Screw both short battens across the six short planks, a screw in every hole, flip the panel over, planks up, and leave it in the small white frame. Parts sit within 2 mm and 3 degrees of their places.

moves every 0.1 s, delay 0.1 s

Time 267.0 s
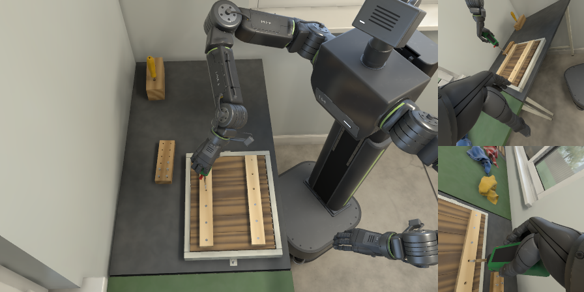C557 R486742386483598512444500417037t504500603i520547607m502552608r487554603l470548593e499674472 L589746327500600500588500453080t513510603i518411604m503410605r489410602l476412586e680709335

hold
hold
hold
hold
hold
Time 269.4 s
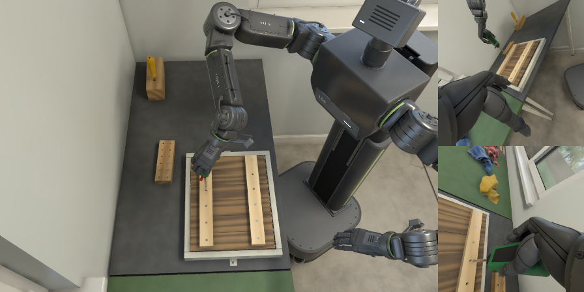C557 R486745386483598512444500417037t504500603i520547607m502552608r487554603l470548593e499676472 L589746327500600500588500453080t513510603i518411604m503410605r489410602l476412586e680709335

R500511503
R501509502
R501507502
R501507502
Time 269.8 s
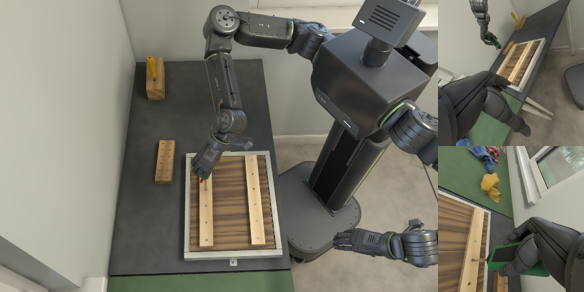C557 R486749387483598512444500417037t504500603i520547607m502552608r487554603l470548593e498678472 L589746327500600500588500453080t513510603i518411604m503410605r489410602l476412586e680709335

R501507502
R501507502500500500500
R500508502e500502498
Re500501499
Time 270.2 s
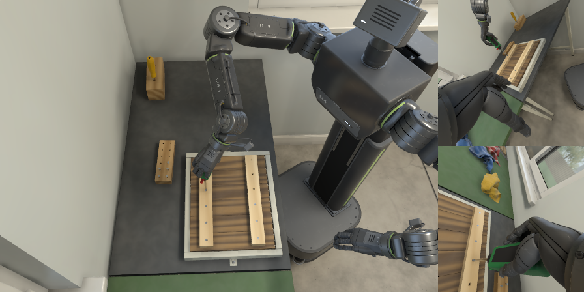C557 R487750387482598512445500417037t504500603i520547607m502552608r487554603l470548593e498679471 L590746328500600500588500453080t513510603i518411604m503410605r489410602l476412586e680709334

R500508503
hold
hold
hold
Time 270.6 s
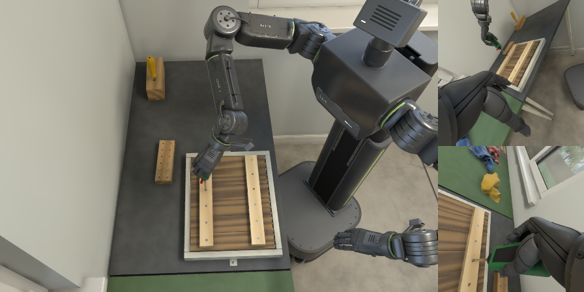C557 R487750387481598512445499417037t503500603i520547607m502552608r487554603l470548593e498678471 L590746328500600500588500453080t513510603i518411604m503410605r489410602l476412586e680709334

hold
hold
hold
hold
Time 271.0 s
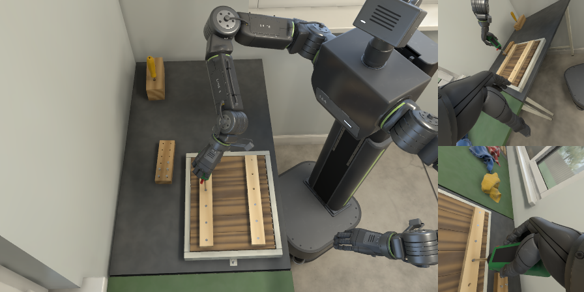C557 R487750387481598512445499417037t503500603i520547607m502552608r487554603l470548593e498678471 L590746327500600500588500453080t513510603i518411604m503410605r489410602l476412586e680709334

hold
hold
hold
hold
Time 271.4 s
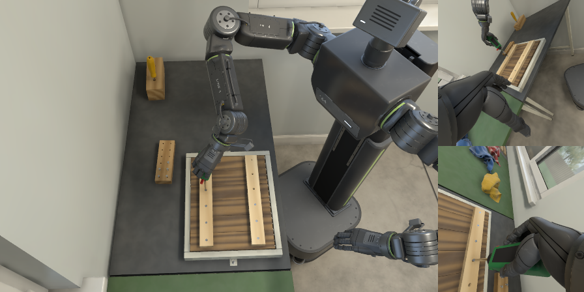C557 R487750387481598511445499417037t503500603i520547607m502552608r487554604l470548593e498678471 L590746327500600500588500453080t513510603i518411604m503410605r489410602l476412586e680709334

hold
hold
hold
hold
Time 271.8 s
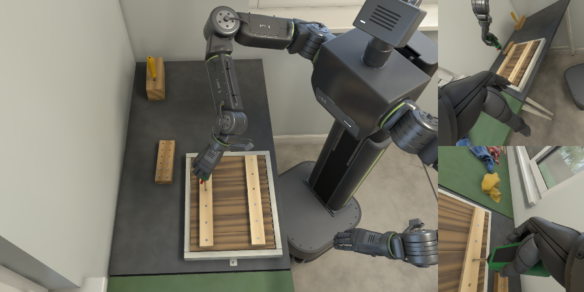C557 R487751387481598511445499417037t503500603i520547607m502552608r487554604l470548593e498679471 L590746327500600500588500453080t513510603i518411604m503410605r489410602l476412586e680709334

hold
R499507502
R499509502
R499510502
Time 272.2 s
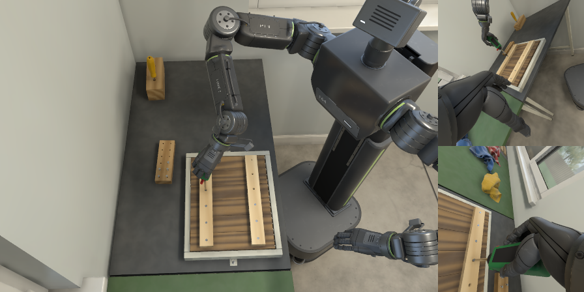C557 R486751387481598511445499417037t503500603i520547607m502552608r487554604l470548593e498679471 L590746327500600500588500453080t513510603i518411604m503410605r489410602l476412586e680709334

hold
R499510502t507518499
Rt510517500
Rt513517500
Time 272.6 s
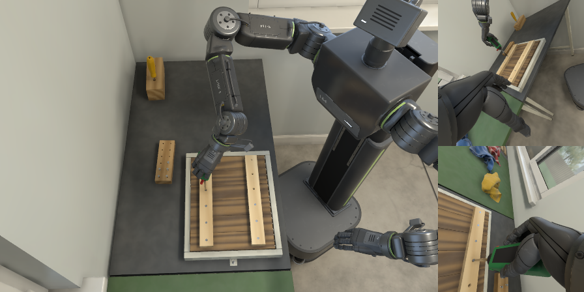C557 R486751386481597512445499416037t503500603i519547606m502551608r487554603l470548593e498679470 L590746328500600500588500453080t513510603i518411604m503410605r489410602l476412586e680709334

R499510503t512516499
R500511503t511516499
Rt508516499
R499511503
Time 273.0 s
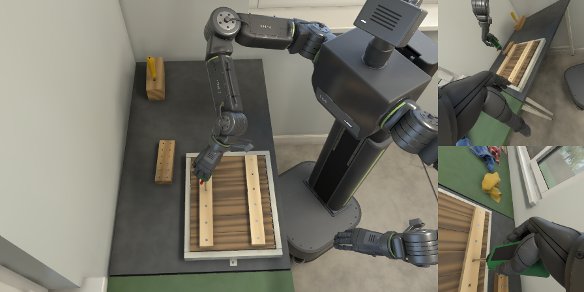C557 R486751386481598512445500416037t511500604i520548607m502551608r488552603l472545593e498679470 L590746328500600500588500453080t513510603i518411604m503410605r489410602l476412586e680709334

hold
R499511503
hold
R499511503
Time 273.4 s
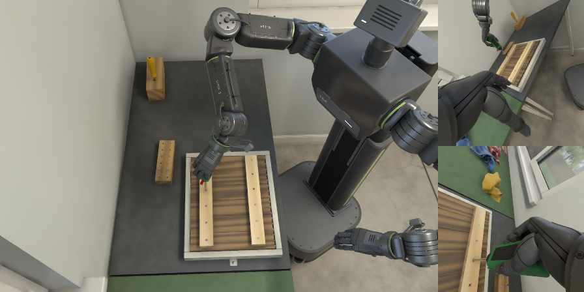C557 R487752386481598512445500416037t511500604i520548607m502551608r488552603l472545593e498679470 L590746328500600500588500453080t513510603i518411604m503410605r489410602l476412586e680709334

hold
R499511502
hold
R499511502
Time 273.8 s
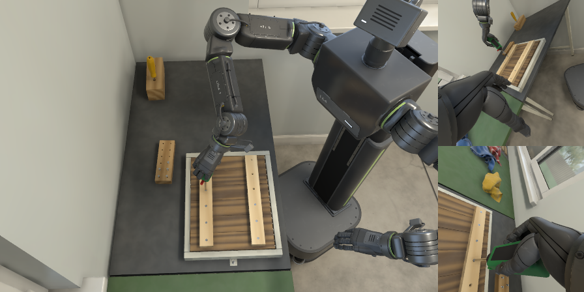C557 R487752386481597512445500416037t511500604i520548607m502551608r488552603l472545593e498680470 L590746328500600500588500453080t513510603i518411604m503410605r489410602l476412586e680709334

R499511503
R498511503
R498511503
R498511503
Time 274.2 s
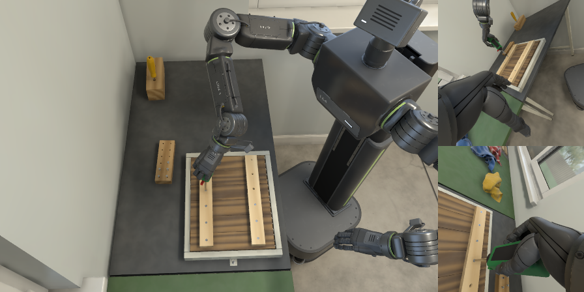C557 R487752386481597512445500416037t511500604i520548607m502551608r488552603l472545593e498680470 L590746328500600500588500453080t513510603i518411604m503410605r489410602l476412586e680709334

hold
hold
hold
R499507502
R500503502
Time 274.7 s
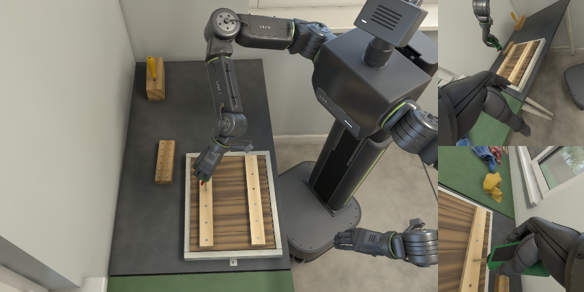C557 R487752386481597512446500416037t509500604i520548607m502551608r488553603l472546593e498680470 L590746328500600500588500453080t513510603i518411604m503410605r489410602l476412586e680709334

R500500502
R500496502
R501491502
R500486503
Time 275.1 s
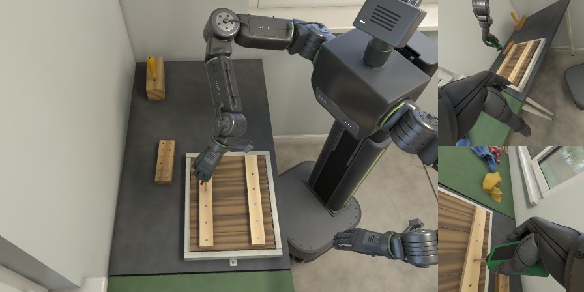C557 R486752386482598512445500416038t512500604i520549607m502551608r488552603l473545593e498680470 L589746327500600500588500453080t513510603i518411604m503410605r489410602l476412586e680709334

R494481508e502489510
R484479516e501490520
R470483528e500493531
R458490538e499500539
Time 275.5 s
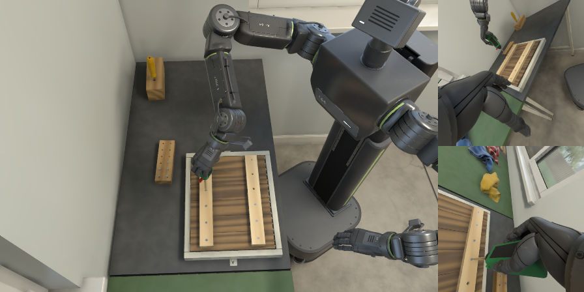C557 R485748388482598512445500417037t516502604i520551607m502552608r488552603l472544593e498677473 L589746327500600500588500453080t513510603i518411604m503410605r489410602l476412586e680709335

R450496546e500504543
R447498549e501506542
R446498549
R447500548e502516539
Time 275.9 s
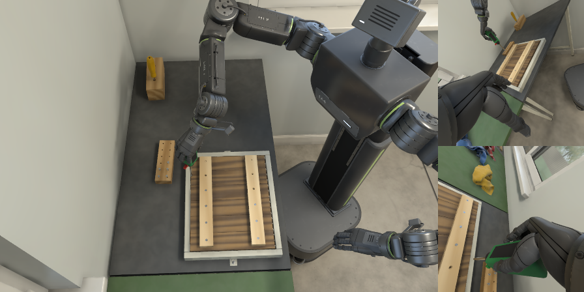C557 R471746400483598511444500417037t516502604i520551607m502552608r488552603l472544593e498678486 L589746328500600500588500453080t513510603i518411604m503410605r489410602l476412586e680709335

R450507546
R455517541
R468524530
R481526518
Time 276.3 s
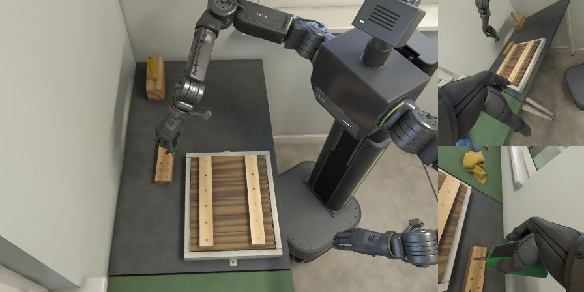C557 R453748415483598511445500417037t516502604i520551607m502552608r488552603l472544593e498684498 L589746328500600500588500453080t513510603i518411604m503410605r489410602l476412586e680709335

R493519509
R498510504
hold
hold
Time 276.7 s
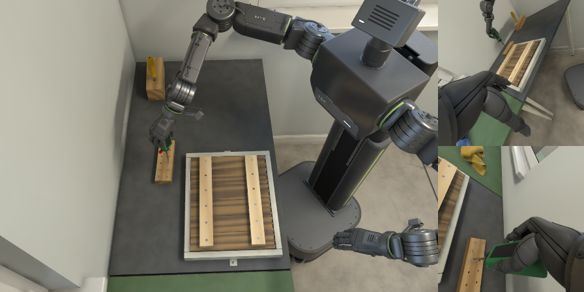C557 R449755419483598512444500417037t516502604i520551607m502552608r488552603l472544593e498687498 L589746328500600500588500453080t513510603i518411604m503410605r489410602l476412586e680709335

hold
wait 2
R502499499
hold
hold
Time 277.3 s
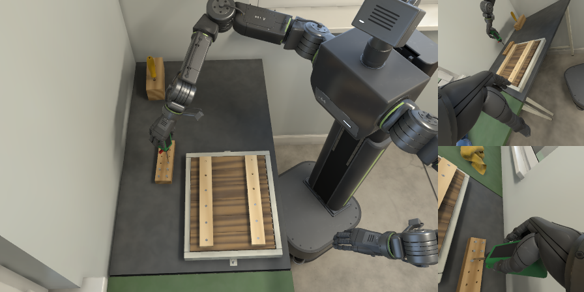C557 R449755419482598512444500417037t516502604i520551607m502552608r488552603l472544593e498687498 L589746328500600500588500453080t513510603i518411604m503410605r489410602l476412586e680709335

hold
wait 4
R499498502501500500500
R497497503502500500500
hold
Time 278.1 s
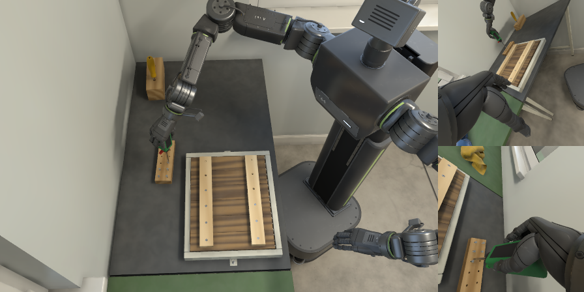C557 R449755418482598512444500417037t516502604i520551607m502552608r488552603l472544593e498687498 L589746328500600500588500453080t513510603i518411604m503410605r489410602l476412586e680709335

hold
R500498502
hold
hold
R501498501
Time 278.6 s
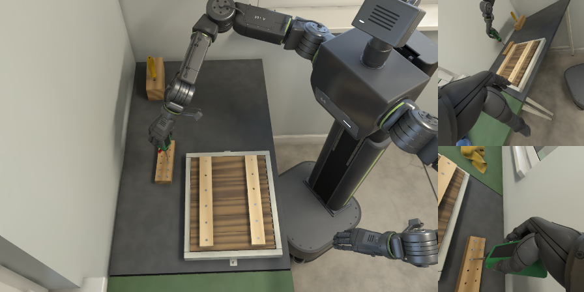C557 R449755419483598513444501417037t516502604i520551607m502552608r488552603l472544593e498687498 L589746328500600500588500453080t513510603i518411604m503410605r489410602l476412586e680709335

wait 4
R501502501
R501505501
R501506501
R501506501
R502506501
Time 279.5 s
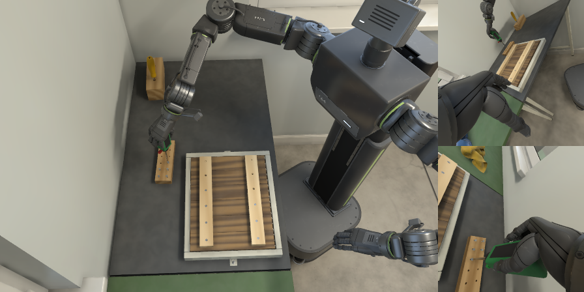C557 R448756419482598513444501417037t516502604i520551607m502552608r488552603l472544593e498688498 L589746328500600500588500453080t513510603i518411604m503410605r489410602l476412586e680709335

R502507501
R502507501
hold
R500507502
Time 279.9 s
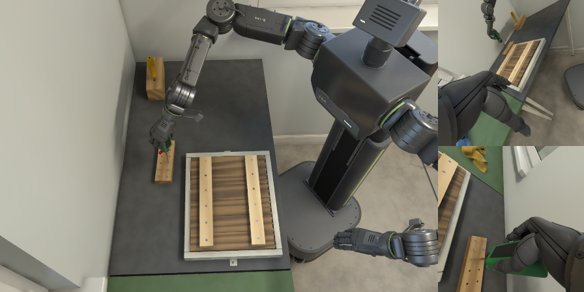C557 R449757419482597513444501417037t516502604i520551607m502552608r488552603l472544593e497688497 L590746328500600500588500453080t513510603i518411604m503410605r489410602l476412586e680709334

R499505502500500500500
R500502503
R500499503
R500495503
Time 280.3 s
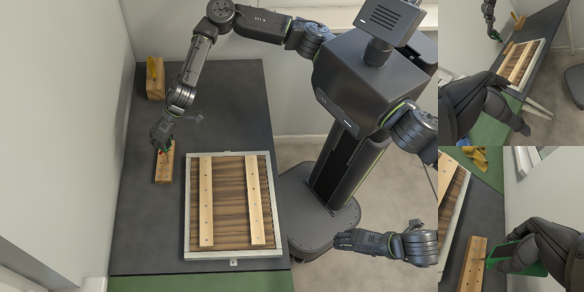C557 R449758419482597514445501417037t516502604i520551607m502552608r488552603l472544593e497689497 L590746327500600500588500453080t513510603i518411604m503410605r489410602l476412586e680709334

R500490502
R501482501e502491502
R502473501e503487503
R502464501e504484504
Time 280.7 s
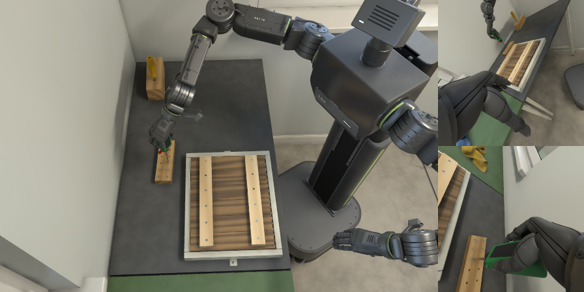C557 R449756419482598513444501417037t517502604i520551608m502552608r488551603l472544593e498688498 L589746328500600500588500453080t513510603i518411604m503410605r489410602l476412586e680709335

R503460500e505483505
R511462497500499500500e504484503
R521468493e504485502
R537478487500498500500e503488500
